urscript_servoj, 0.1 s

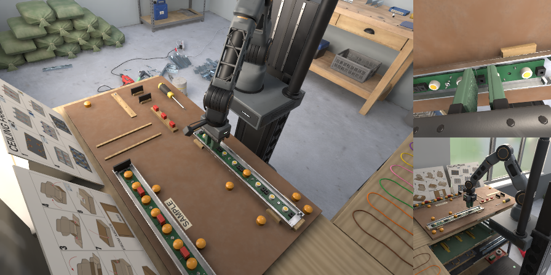R joints -26 28 117 1 35 26, 420 181 71, 0 1 -100, 0 -100 -1, 18. Torso joints 540. Base. Camera 850 581 680, -50 -50 -71, -77 64 9
servoj([-0.4617, 0.4868, 2.0441, 0.0115, 0.6031, 0.4532])
rq_move(207)
set_torso([0.540])
set_base([0.000, 0.000, 0.0000])

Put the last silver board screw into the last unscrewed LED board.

servoj([-0.3119, 0.4579, 2.0664, 0.0066, 0.6110, 0.3074])
